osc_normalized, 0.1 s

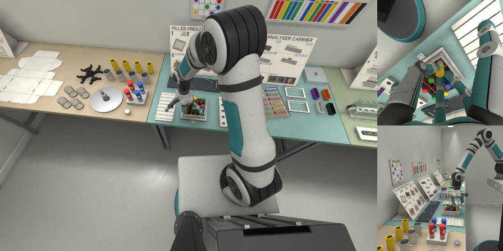R 508 181 94, -2 -2 -100, 99 -17 -2, 16, tips 0 -15 147, 101 -33 138, 10 13 146, -10 13 147, -101 -33 138. Base. Camera 5 185 855, 45 -2 -89, -5 -100 0

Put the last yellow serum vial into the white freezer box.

[-0.001, 0.000, -0.046, 0.000, 0.000, 0.000, 0.98, 0.000, 0.000, 0.000, 0.000, 0.000, 0.000, 0.000, 0.000, 0.000, 0.000, 0.000, 0.000, 0.000, 0.000, 0.000, 0.000, 0.000, 0.000]
